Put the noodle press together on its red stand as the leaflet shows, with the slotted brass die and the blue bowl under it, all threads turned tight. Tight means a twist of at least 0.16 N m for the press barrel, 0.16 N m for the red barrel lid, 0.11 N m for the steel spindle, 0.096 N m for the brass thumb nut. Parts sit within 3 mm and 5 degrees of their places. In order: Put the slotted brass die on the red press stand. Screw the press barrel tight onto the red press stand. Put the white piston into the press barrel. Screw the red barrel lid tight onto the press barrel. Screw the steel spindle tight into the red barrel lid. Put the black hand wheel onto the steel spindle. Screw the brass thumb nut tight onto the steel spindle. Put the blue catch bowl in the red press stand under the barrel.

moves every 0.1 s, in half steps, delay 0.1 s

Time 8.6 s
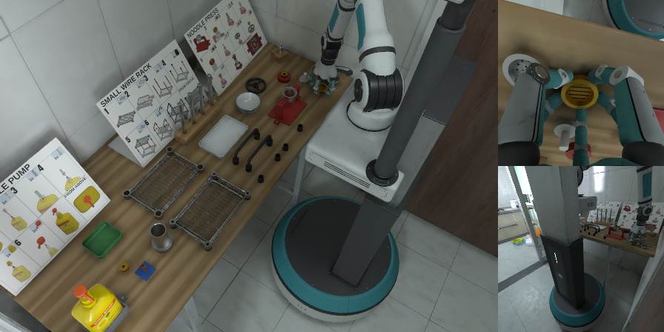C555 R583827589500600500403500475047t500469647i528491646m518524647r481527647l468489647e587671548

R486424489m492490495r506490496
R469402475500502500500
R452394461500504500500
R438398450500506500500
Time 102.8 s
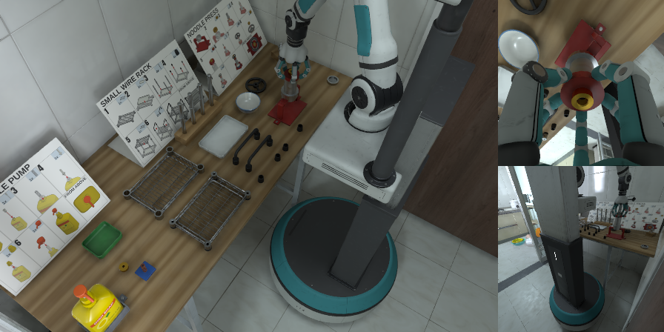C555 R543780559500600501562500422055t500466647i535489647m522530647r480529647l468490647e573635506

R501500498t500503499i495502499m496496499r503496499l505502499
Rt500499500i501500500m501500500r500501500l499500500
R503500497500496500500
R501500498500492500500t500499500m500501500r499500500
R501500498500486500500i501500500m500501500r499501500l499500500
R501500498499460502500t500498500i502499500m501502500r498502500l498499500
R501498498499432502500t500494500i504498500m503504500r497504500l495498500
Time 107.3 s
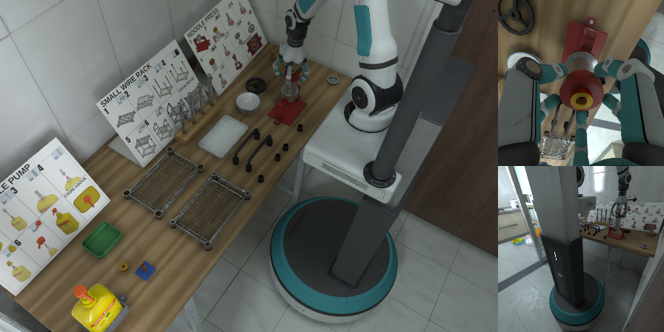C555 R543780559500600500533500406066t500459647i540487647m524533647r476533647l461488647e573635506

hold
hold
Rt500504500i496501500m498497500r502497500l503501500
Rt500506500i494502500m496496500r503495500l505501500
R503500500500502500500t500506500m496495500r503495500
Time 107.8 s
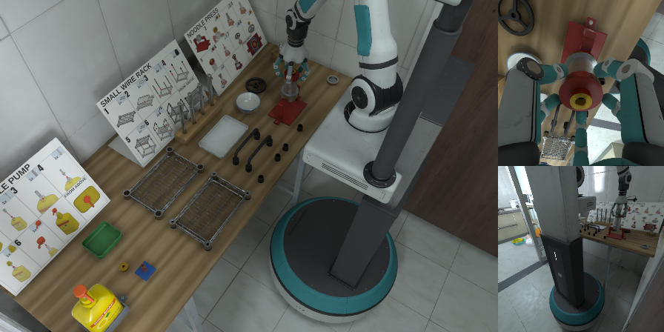C555 R543780559500600500533500406062t500461647i538488647m523532647r477532647l462488647e573635506

Rt500506500i494502500m497495500r503495500l505501500
R501498498500506500500t500501500i494502500m500499500r501499500l505502500
R501498498500514500500t500505498i494502497m496495497r504494497l505502498
R501500498500540500500t500509496i488504495m492490495r508489495l511503496
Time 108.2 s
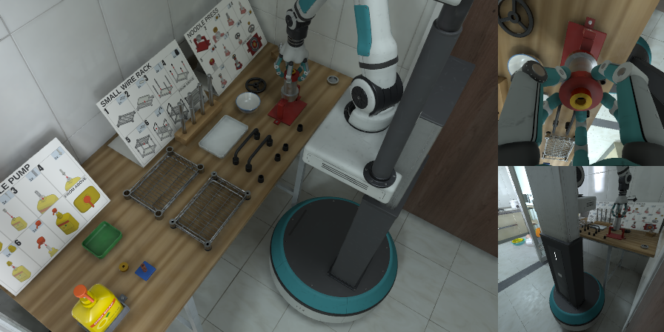C555 R543780559500600500530500404057t500464648i534489648m522529647r479530648l466489647e573635506

R503500500500568500500t500513495i484506493m489486493r510485493l515504494
R503498500500588500500
R501498498500598500500
R501498498500602500500
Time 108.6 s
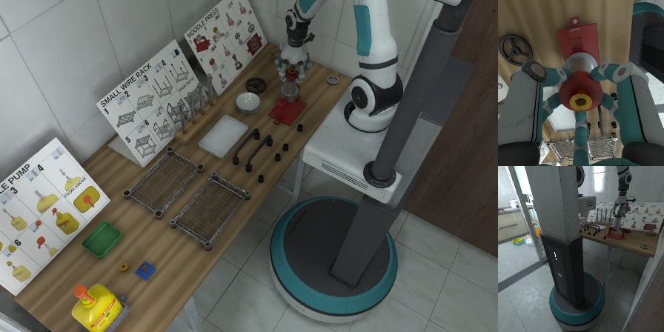C555 R543780559500600500477500403054t500465647i533489647m520529646r479528647l467489646e573636506

R501498498500604500500
R501498498500604500500
R503498500500604500500
R503498500500604500500
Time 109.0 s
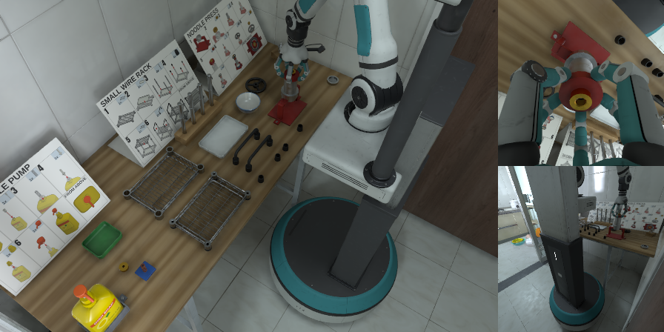C555 R543780559500600500415500447054t500465647i533489647m520529646r479528647l467489646e573636506

R503498500500604500500
R503498500500604500500
R503498500500604500500
R503498500500604500500
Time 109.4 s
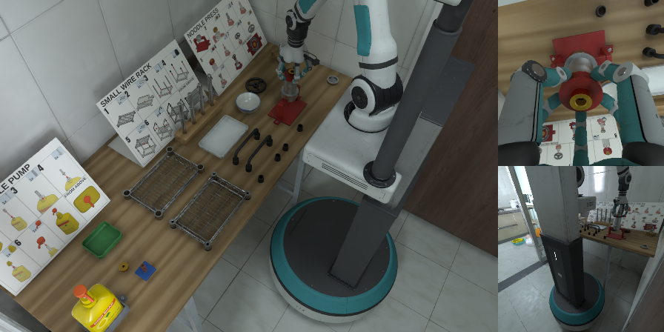C555 R543780559500600500403500523054t500465647i533489647m520529646r479528647l467489646e573636506

R503498500500604500500
R503498500500604500500
R503498500500604500500
R503498500500602500500
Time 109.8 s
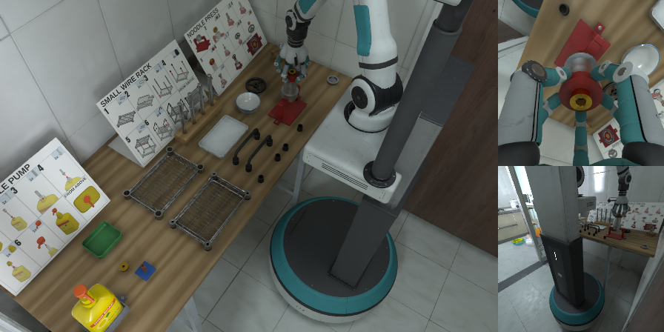C555 R543781559500600500447500585054t500465647i533489647m520529646r479528647l467489646e573636506

R503498500500602500500
R503498500500604500500
R503498500500604500500
R503498500500604500500m491486494r510487494l514505494
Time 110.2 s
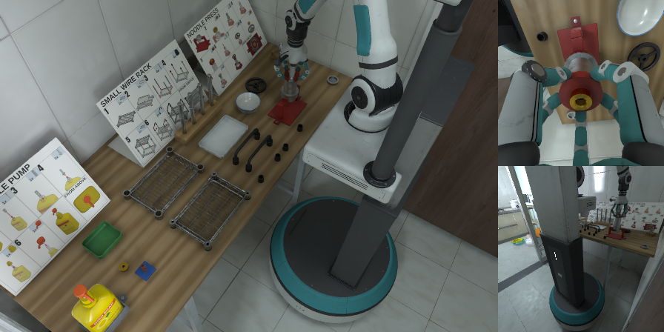C555 R543781559500600500522500597054t500465647i533489647m520529646r479528647l467489646e573636506

R503498500500604500500
R503498500500604500500
R503498500502604501500
R503498500502604501500
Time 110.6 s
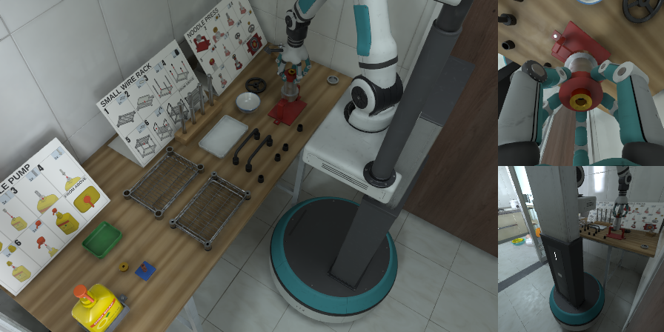C555 R543781559500600500585500553054t500465647i533489647m521528646r480529647l467490646e573636506

R503498500500604500500
R503498500500604500500
R503498500500604500500
R503498500500602500500
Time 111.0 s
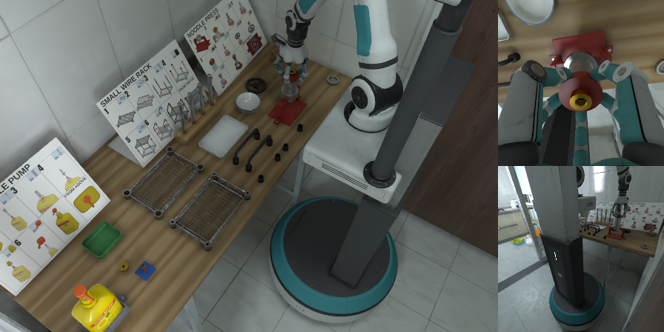C555 R543781559500600500598500478054t500465647i533489647m521528646r480529647l467490646e573636506

R503498500500602500500
R501496498500584500500
R501496498500544500500
hold
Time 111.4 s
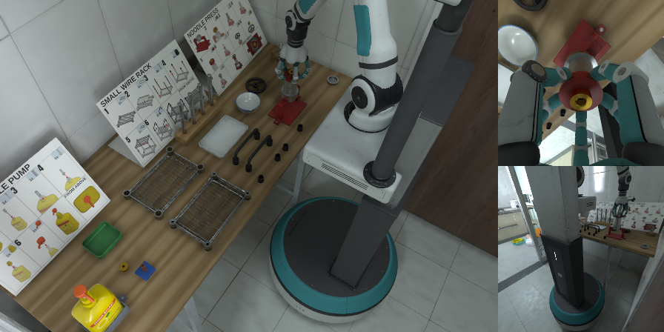C555 R543781559500600500563500423054t500465647i533489647m521528646r480529647l467490646e573636506

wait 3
Ri485507494r509486494l514503495
hold
R501494498
hold
hold
Rt500506498i491504497m495493497r505492497l508502497
Rt500501500i499500500m499499500r501499500l501500500
Rt500499500i501500500m500501500r500501500l499500500
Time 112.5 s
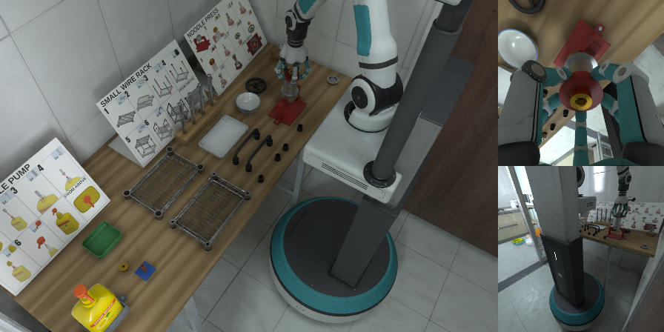C555 R543781559500600500562500422055t500465647i534489647m521529647r479529647l467489646e573636506

R501496498500498500500
R501496498500494500500t500499499i500500499m500500499r499500499l499500499
R503498500500486500500i500500499m501500500r499501500l499500500
R503498500500466500500t500496500i504499500m503503500r497504500l496499500
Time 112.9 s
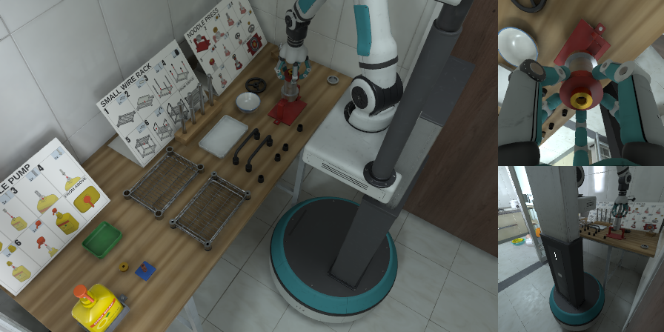C555 R543780559500600500565500424058t500463647i536489647m522531647r478530647l465489646e573636506

R503498500500446500500r498503500
R501498498499428502500
R501500498499414502500i501499500
R503500500502410501500
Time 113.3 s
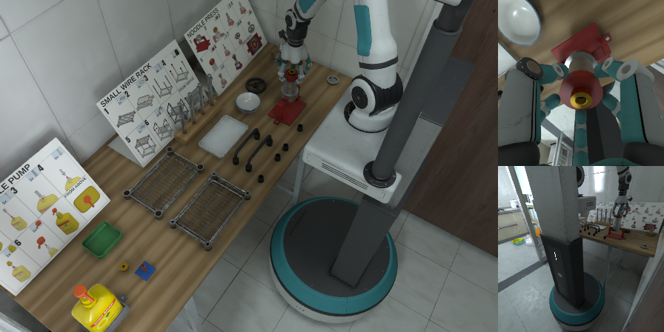C555 R543780559500600500592500460065t500460647i539488647m524533647r476533647l462488646e573636506

R503498500502410501500
R503498497500410500500
R501498498500416500500
R501500498500446500500
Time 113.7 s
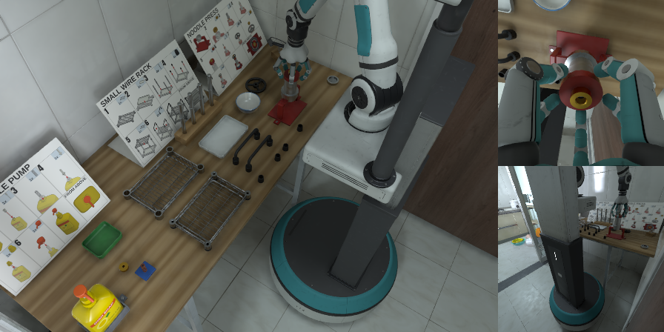C555 R543780559500600500596500526066t500459647i539487647m524534647r476533647l461488646e573635506

hold
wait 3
R503498500500500500500
R503500500
hold
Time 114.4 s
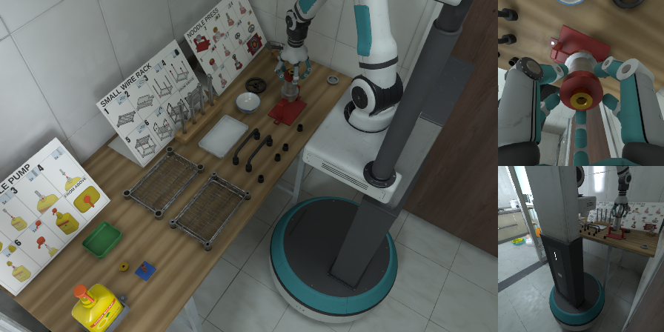C555 R543780559500600500591500541066t500459647i539487647m524534647r476533647l461488646e573635506

hold
hold
Rt500504500i496502500m498497500r502497500l503501500
Rt500505500i495502500m497495500r503496500l504501500
R501498498500502500500t500505500i494502500r503496500l504501500
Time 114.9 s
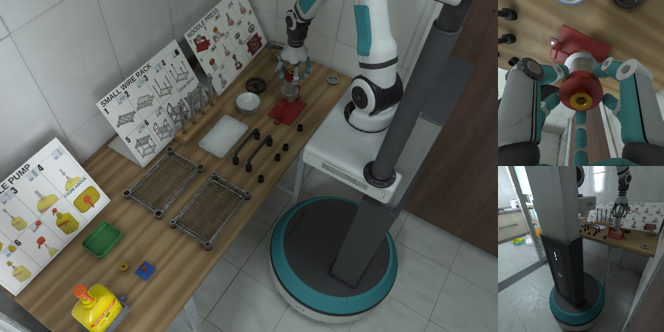C555 R543781559500600500591500541062t500461647i537488647m523532647r477532647l462488646e573636506

Rt500505500i494502500m497496500r503496500l504501500
R503498500500506500500t500500499i499500500m498498500r500499500l504501500
R503498500500514500500t500501499i498501499r501499499l501500500
R503500500500530500500t500506498i492503497m495494497r505494497l506502498
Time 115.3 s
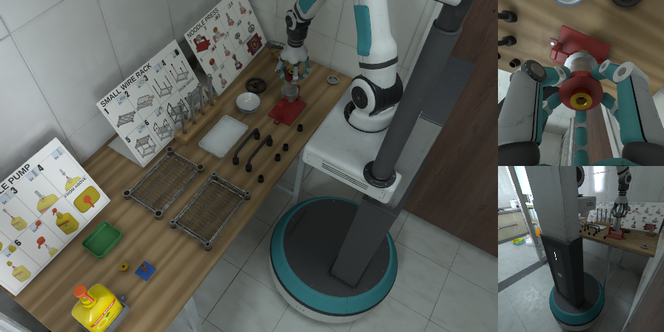C555 R543780559500600500593500538057t500463647i535488648m522529647r478530647l465489647e573636506

R501500498500548500500t500511497i486505495m492489495r508489496l511504496
R501498498500566500500t500513496i482506493m490486493r510486494l515505494
R503498500500576500500l515504494
R503498500500572500500m489487494
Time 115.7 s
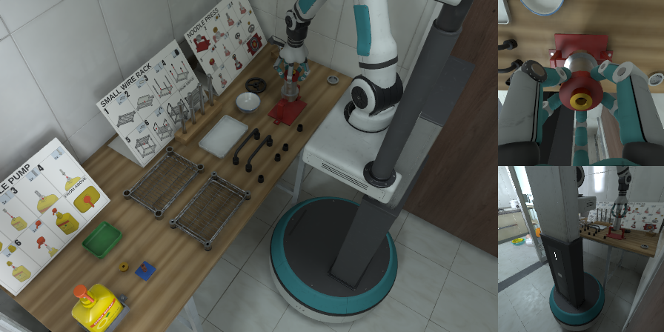C555 R543781559500600500600500498054t500465646i533488647m522528647r480529646l467490646e573636506

R503498500500562500500i484507493r508486494
R503498500500552500500i484508493m488489494l515502495
R503498500500540500500
R503498500500524500500i486511494m486490494r505484494l516499495
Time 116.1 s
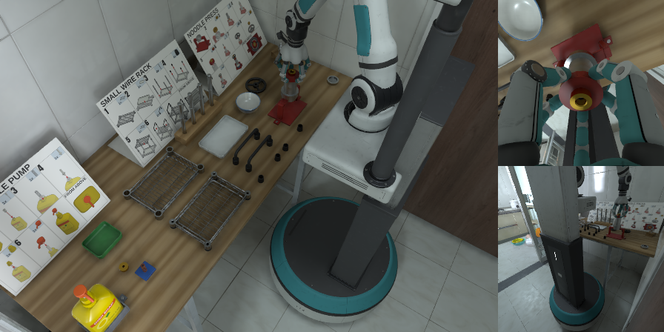C555 R543781559500600500590500457054t500465646i532485646m524526646r482530646l466493646e573636506

Ri487514494m484492494r503483494l516497495
Ri488516494m483493494r502482494l517495495
hold
Rt500509497i489509496m490492496r502486496l512500496
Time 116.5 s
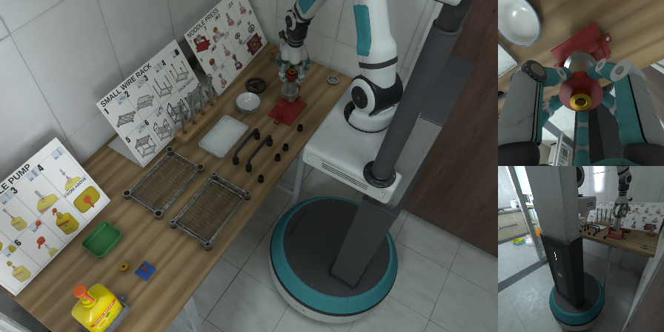C555 R543781559500600500588500452054t500465647i531485646m522527646r482530646l466492646e573636506

Rt500503499i497504499m497497499r501496499l504500499
R503498497502506501500t500499500i500499500m502499500r501501500l500501500
Ri501500500l499501500
R503498500500504500500m501500500r500501500l499500500
Rt500500499i501501500m501501500r499501500
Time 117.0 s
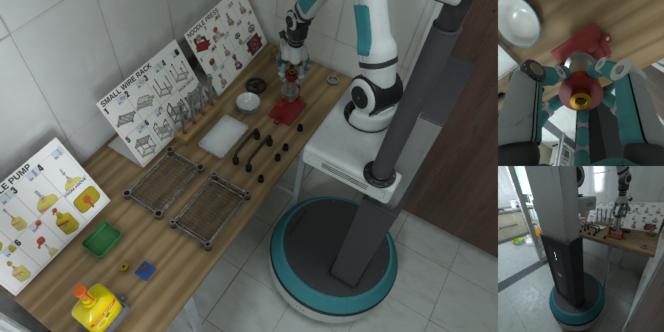C555 R543781559500600500587501451057t500463647i532483647m525527647r482532647l464493646e573636506

Rt500497500i503501500m502503500r498503500l497499500
Rt500496500i504500500m502503500r497503500l496498500
Rr498502500
R501494498i503501500m500502500r498500500l499498500
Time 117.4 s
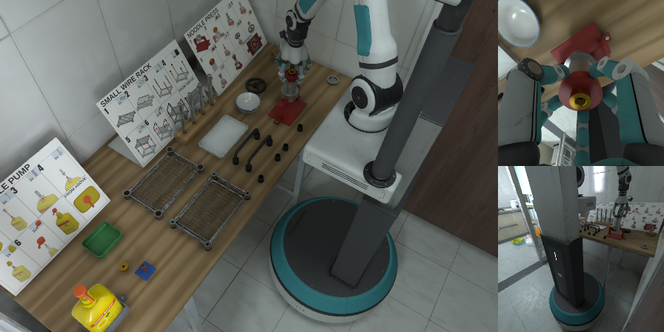C555 R544781559500600500587500450063t500460647i535484647m526529647r480534647l462492647e573636506

R501470498i502503500m498502500r498499500l500497500
R501446506500494500500i502503500m498502500r497499500l501497500
R499438536500466500500
R497446567500436500500i501501500m499501500
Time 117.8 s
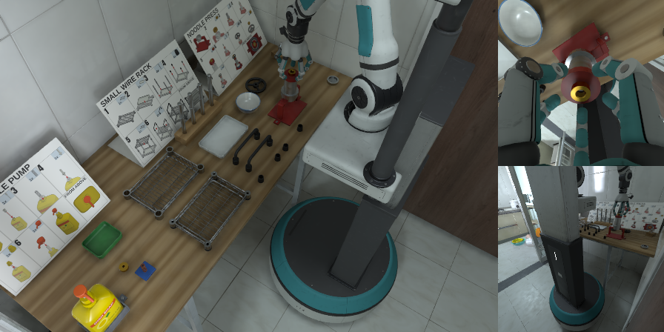C555 R543775559500600500587500451065t500459647i538486647m525532647r477534647l461489647e575633502

R494468590500418500500
R493488600500410500500
R493508600500406500500
R495520599500404500500
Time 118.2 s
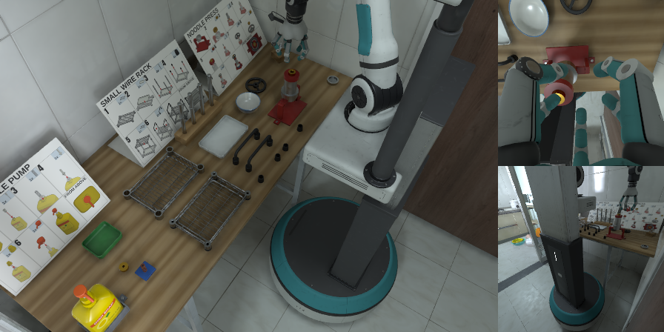C555 R542767577500600500600500506066t500459647i539487647m524533647r476533647l461488647e574636509

R494530596500404500500
R494538596502402501500
R494542596502400501500
R494542596503400500500
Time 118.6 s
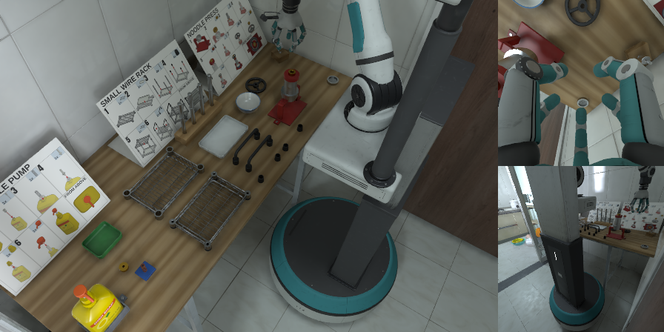C555 R540774599500600499570501571066t500459647i539487647m524533647r476533647l461488647e570648525

R493542595503400500500
R493544595502400501500
R493542595502402501500
R494540590502406501500
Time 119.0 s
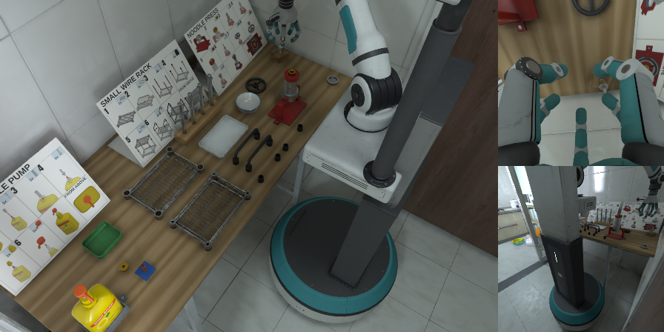C555 R538783620500600499502501600066t500459647i539487647m524533647r476533647l461488647e567666540

R495538576502416501500
R498534550502436501500
R498526524504458501500
R499510507504480501500
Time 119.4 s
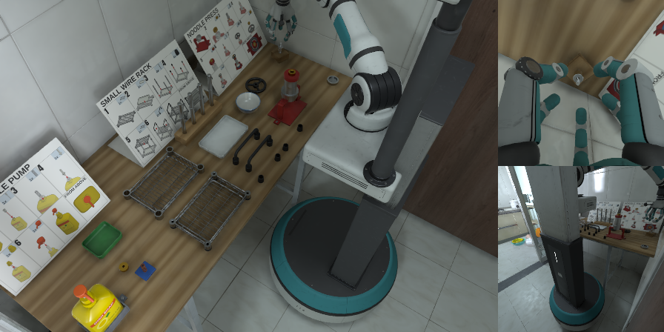C555 R537792637500600499444501583066t500459647i539487647m524533647r476533647l461488647e566686550

hold
R500496497500500500500
hold
hold
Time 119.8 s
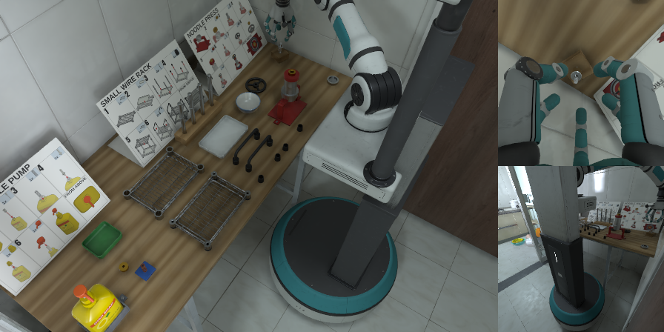C555 R537794638500600500437500577066t500459647i539487647m524533647r476533647l461488647e566688550

hold
hold
R500496497
hold
R500496497
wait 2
Rt500501500i498501500m499499500r500499500l501500500
Rt500505500i495502500m497496500r503496500l505501500
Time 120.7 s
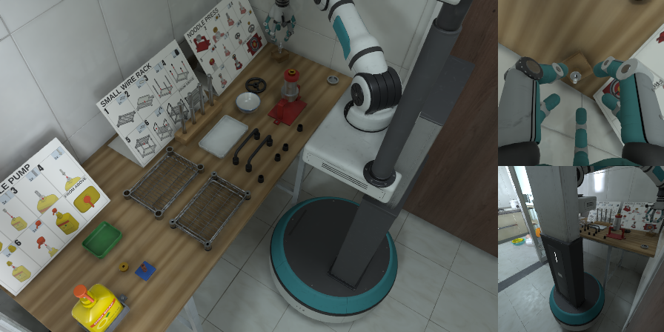C555 R536794638500600500437500578066t500459647i539487647m524533647r476533647l461488647e566688550

Rt500508500i492503500m495493500r505493500l508502500
Rt500510500i494502500m497496500r506491500l510503500
Rt500505500i494502500m496496500r503496500l505502500
Rt500502500i498501500m498498500r501498500
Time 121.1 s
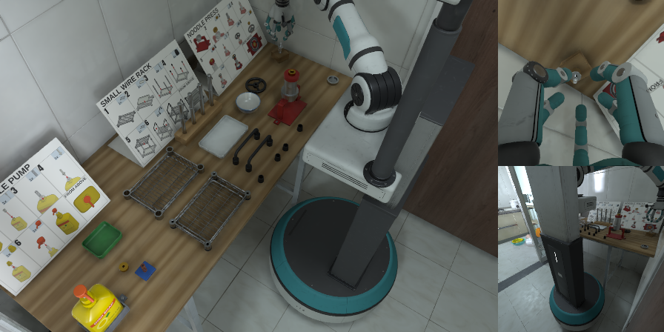C555 R536794638500600500437500578049t500468647i532489647m520527647r481526647l469490647e566688550

Rt500504499i493503498m496494498r503495498l505502498
Rt500501500i498501500m499499500r501499500l501500500
Rt500502499i497501499m499498499r501498499l502501499
Rt500505499i493502498m496494498r504495498l507502498
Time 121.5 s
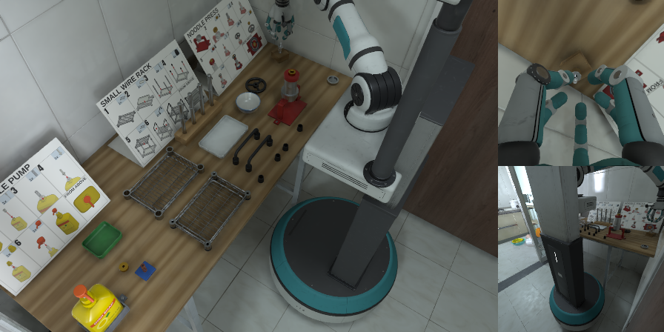C555 R536794638500600500437500578042t500471646i527491646m517524646r483523646l472491646e566688550

Rt500501500i501500500m500500501r500500501l500500501
Rt500499501i502499501m501501501r499501501
hold
hold
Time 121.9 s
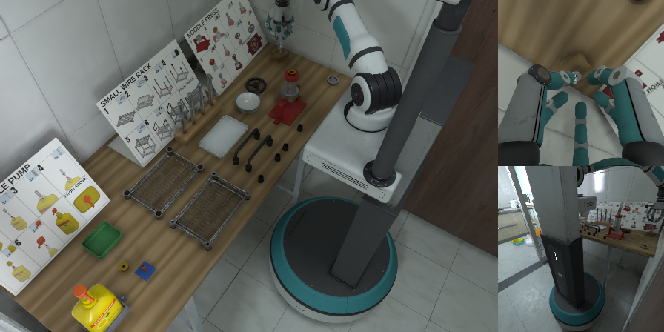C555 R536794638500600500437500578040t500472646i527491646m517523646r483523646l473491647e566688550

R506514505
R513532513
R515550517
R511558514
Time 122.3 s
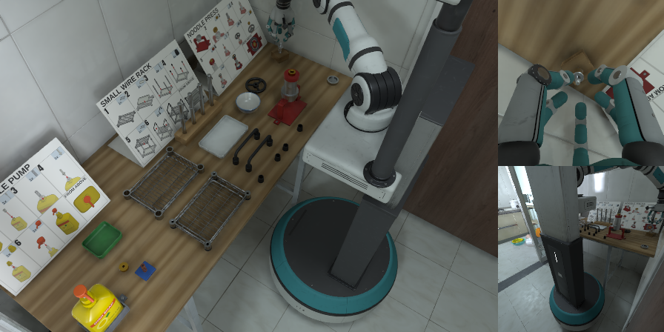C555 R538799640500600500437500578042t500471647i527491647m517523647r483523647l472491647e566692551

R508560506
R504554501
R501544498
R500532497
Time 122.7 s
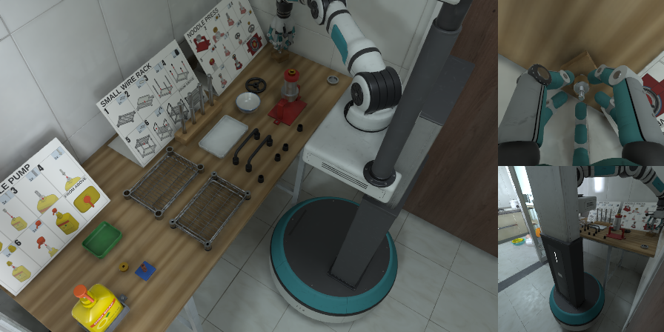C555 R539812642500600499437500578042t500471647i527491647m517523647r483523647l472491647e567704554

R500516497
R500504497
hold
hold
Rt500501500i499501500m499499500r501499500l502500500
